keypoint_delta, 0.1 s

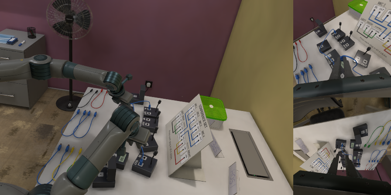R 57 663 753, 20 82 53, -93 0 36, 24. L 13 748 1123, 33 83 45, 81 -1 -59, 11. Base. Camera 949, 8 51 86, 99 -15 0

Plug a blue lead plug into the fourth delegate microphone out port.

R500500500 L493546484452501532464500508 B500500500
